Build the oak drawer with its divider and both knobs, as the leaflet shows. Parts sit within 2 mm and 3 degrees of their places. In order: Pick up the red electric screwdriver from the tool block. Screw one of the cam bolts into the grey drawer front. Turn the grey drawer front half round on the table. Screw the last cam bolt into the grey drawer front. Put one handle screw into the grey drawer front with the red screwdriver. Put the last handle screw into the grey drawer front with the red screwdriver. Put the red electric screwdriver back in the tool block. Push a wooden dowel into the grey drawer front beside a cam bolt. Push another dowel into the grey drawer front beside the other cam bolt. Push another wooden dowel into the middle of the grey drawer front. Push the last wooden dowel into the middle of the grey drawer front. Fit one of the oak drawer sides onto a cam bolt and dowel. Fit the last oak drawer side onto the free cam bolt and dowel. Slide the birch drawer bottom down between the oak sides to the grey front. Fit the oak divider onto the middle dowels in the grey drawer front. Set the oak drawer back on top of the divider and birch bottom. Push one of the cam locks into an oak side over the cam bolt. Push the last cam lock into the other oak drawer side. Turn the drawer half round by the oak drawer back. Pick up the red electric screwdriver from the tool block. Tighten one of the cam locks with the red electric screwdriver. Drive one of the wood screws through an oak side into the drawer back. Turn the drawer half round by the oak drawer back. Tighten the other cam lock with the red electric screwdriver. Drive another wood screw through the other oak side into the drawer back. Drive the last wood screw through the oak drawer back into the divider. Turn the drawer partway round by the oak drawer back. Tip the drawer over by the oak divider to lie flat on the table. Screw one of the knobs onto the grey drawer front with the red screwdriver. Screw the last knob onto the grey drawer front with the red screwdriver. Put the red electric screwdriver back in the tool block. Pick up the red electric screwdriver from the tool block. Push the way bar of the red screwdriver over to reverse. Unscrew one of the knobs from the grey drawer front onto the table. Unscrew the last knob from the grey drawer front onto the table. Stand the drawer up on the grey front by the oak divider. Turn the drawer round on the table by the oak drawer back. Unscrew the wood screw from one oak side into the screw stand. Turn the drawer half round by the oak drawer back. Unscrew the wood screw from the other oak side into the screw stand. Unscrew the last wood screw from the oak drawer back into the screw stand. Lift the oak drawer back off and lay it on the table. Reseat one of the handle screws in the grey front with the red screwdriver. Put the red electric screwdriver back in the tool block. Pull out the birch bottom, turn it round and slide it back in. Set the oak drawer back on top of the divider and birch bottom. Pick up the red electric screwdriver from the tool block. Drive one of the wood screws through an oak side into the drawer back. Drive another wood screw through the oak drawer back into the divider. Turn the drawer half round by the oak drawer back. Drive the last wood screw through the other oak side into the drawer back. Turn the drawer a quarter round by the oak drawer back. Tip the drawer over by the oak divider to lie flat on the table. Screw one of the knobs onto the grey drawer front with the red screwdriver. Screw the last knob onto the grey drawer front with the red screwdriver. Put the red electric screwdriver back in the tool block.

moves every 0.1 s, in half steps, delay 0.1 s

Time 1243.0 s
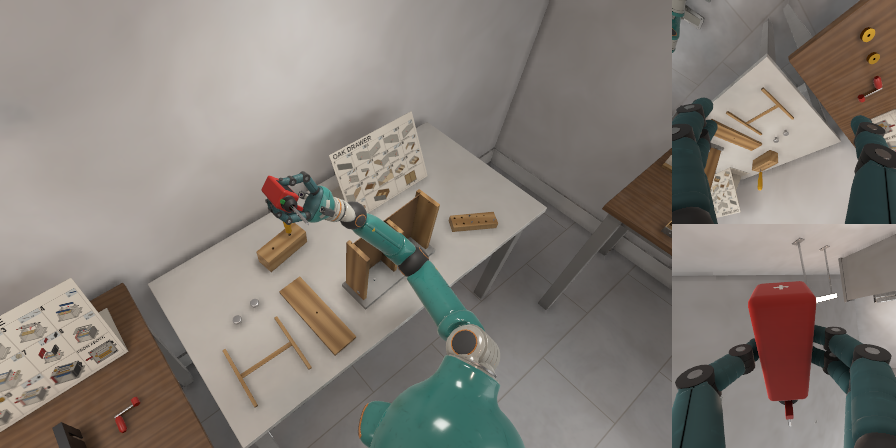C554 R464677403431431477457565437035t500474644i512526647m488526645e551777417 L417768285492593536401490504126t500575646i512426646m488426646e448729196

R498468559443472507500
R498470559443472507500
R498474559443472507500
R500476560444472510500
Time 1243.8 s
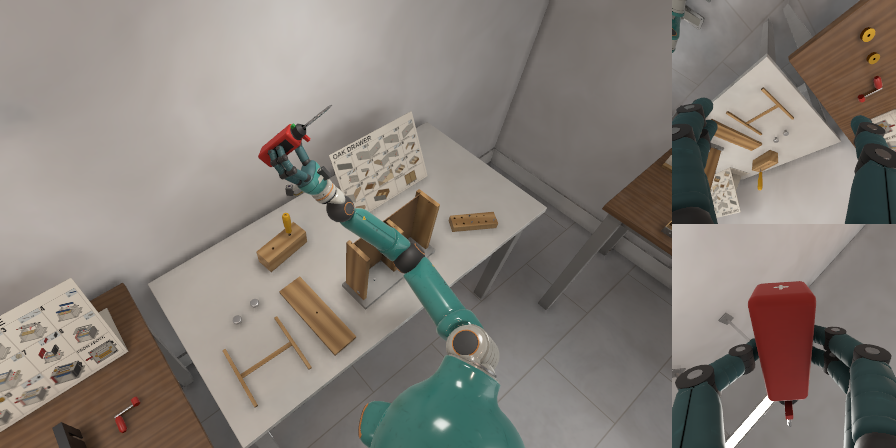C554 R464668428443419513489493401035t500474644i512526647m488526645e547771417 L417768285492593536401490504126t500575646i512426646m488426646e448729196

R491518564445470514500
R490520561445472516500
R488528559445472516500
R485538556444472518500
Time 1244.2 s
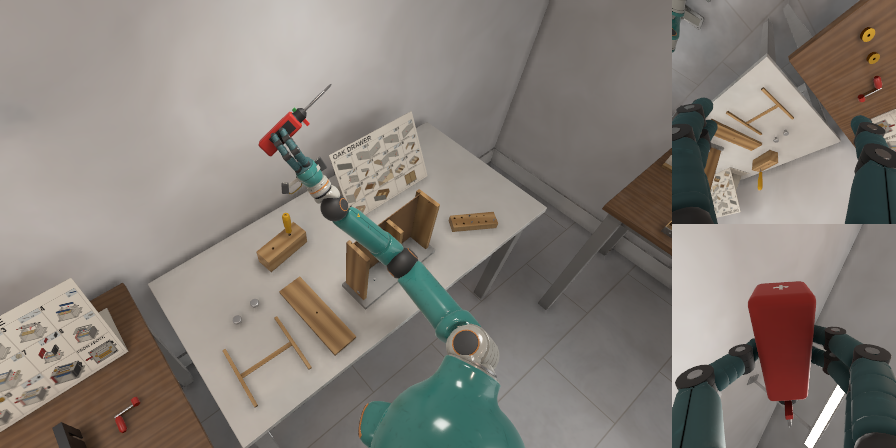C554 R462673444447423536516449415035t500474644i512526647m488526645e542774414 L417768285492593536401490504126t500575646i512426646m488426646e448729196

R483550554444474518500
R479558553444476518500
R480558549446476520500
R480560549444476520500e473520475
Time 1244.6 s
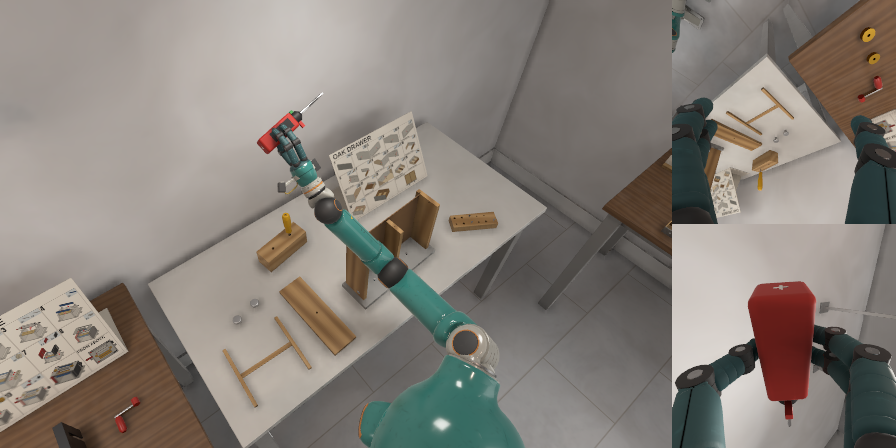C554 R458684456448435555539424447035t500474644i512526647m488526645e535779409 L417768285492593536401490504126t500575646i512426646m488426646e448729196

R479566544444478520500e475518476
R476572540444478522500e472520471
R472584532443480524500e467526464
R471592528443482524500
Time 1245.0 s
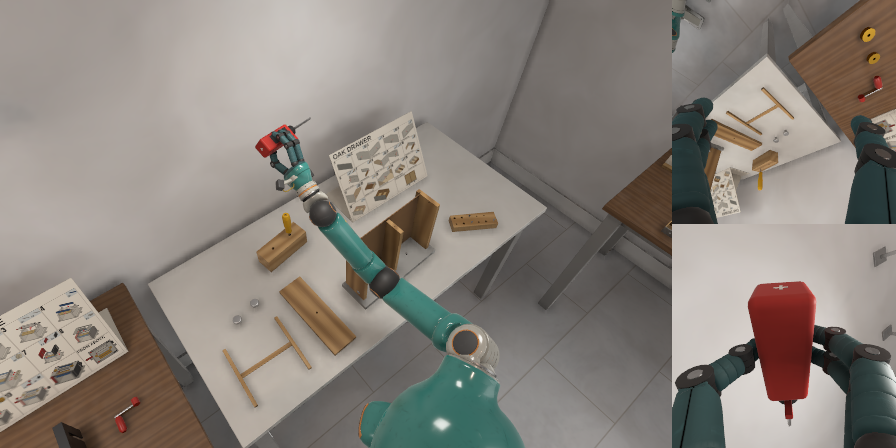C554 R453700466446453570558419490035t500474644i512526647m488526645e529784403 L417768285492593536401490504126t500575646i512426646m488426646e448729196

R470594524444484522500
R472592522444484522500
R472596516442486521500i500463483m500464485
R471600512442488521500
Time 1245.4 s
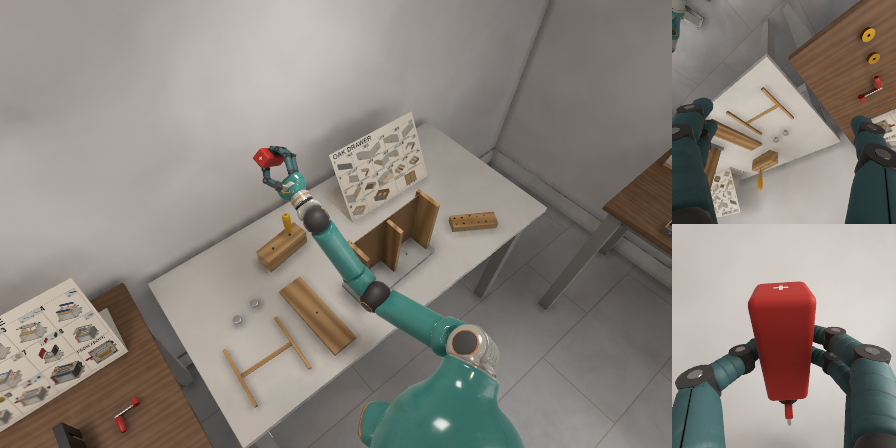C554 R447721472443476578569435530035t500474644i512526647m488526645e522789395 L417768285492593536401490504126t500575646i512426646m488426646e448730196

R467604500442490521500
R469604493442492519500
R470606489440494519500
R470608487441494517500e485508470
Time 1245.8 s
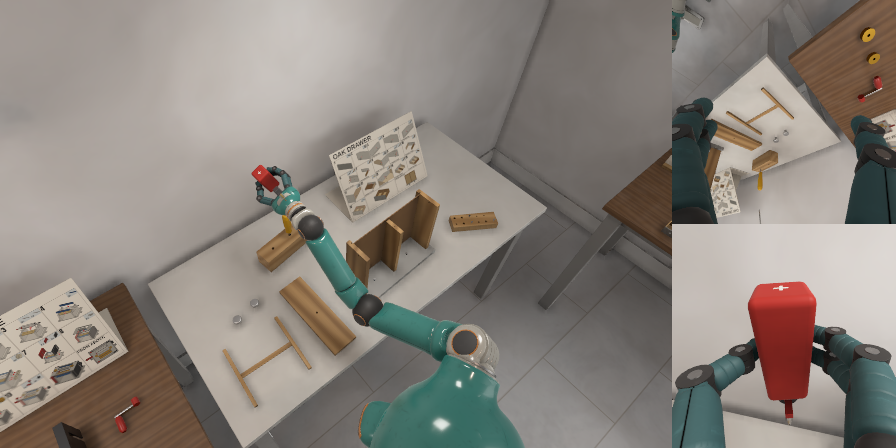C554 R441742472439498579573462556035t500474644i512526647m488526646e516792385 L417768285492593536401490504126t500575646i512426646m488426646e448730196

R472610487449494517500e495514476
R479614493460496513500
R487616495473498508500
R495608497
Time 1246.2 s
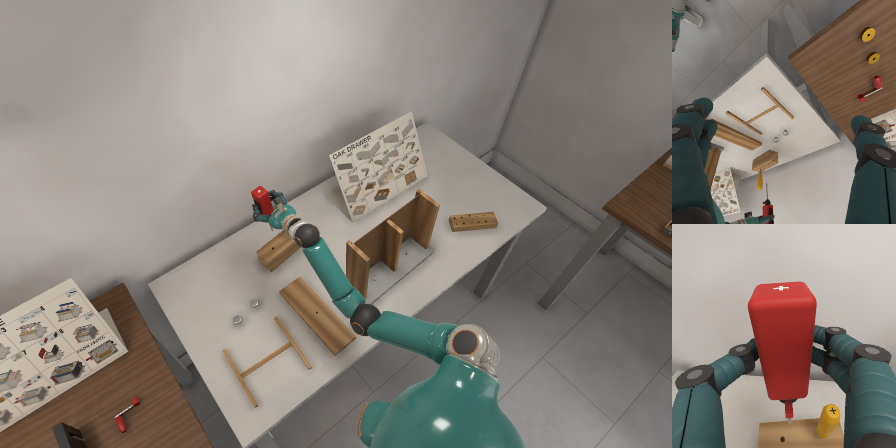C554 R434770470434521572573497568035t500474644i512526647m488526646e515795379 L417768285492593536401490504126t500575646i512426646m488426646e449729196

R500580498498500500500
R502550499
R500522500500500500500
hold
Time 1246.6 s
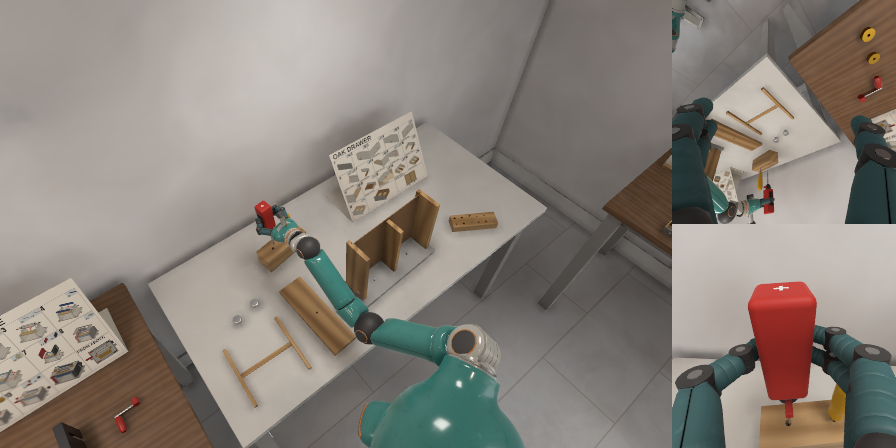C554 R434786470434523571573499568035t500474644i512526647m488526646e517803376 L417768285492593536401490504126t500575646i512426646m488426646e448729196

hold
hold
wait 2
R502496499
hold
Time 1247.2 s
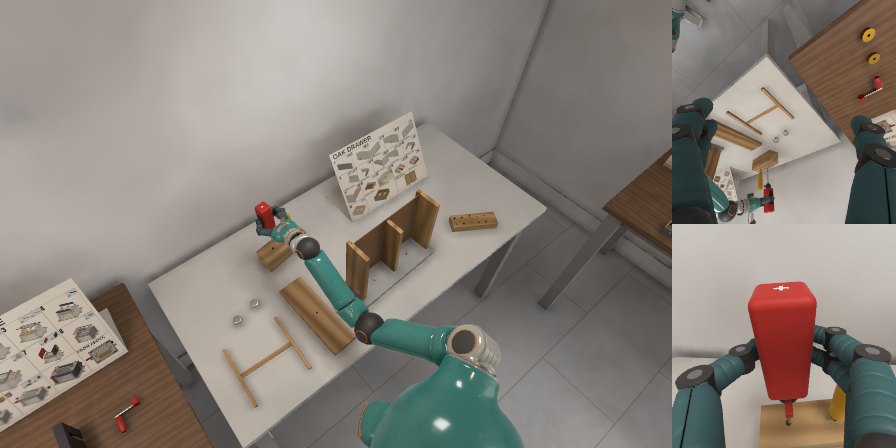C554 R434786470434523571573500568035t500474644i512526647m488526646e518803376 L417768285492593536401490504126t500575646i512426646m488426646e448729196

hold
hold
R498508500501500502500
R494518499503500505500
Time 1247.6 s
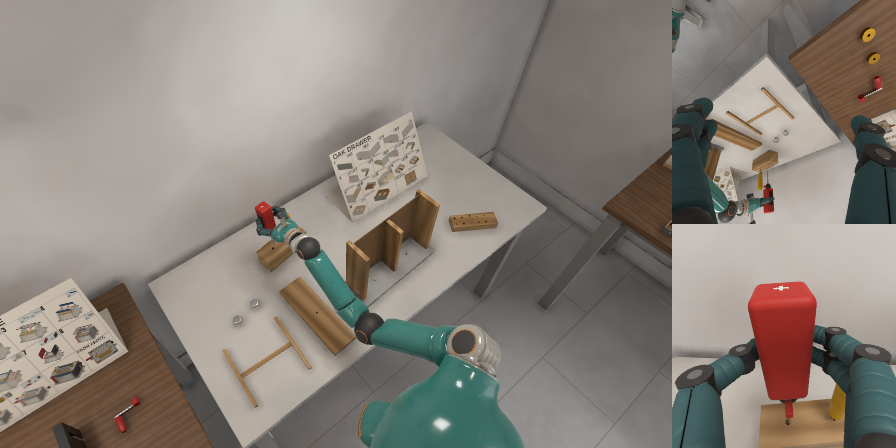C554 R434786470434523571573499568035t500474644i512526647m488526646e518803376 L417768285492593536401490504126t500575646i512426646m488426646e448729196

R494524501503500505500
R496518501503500503500
R498510500501500502500
hold
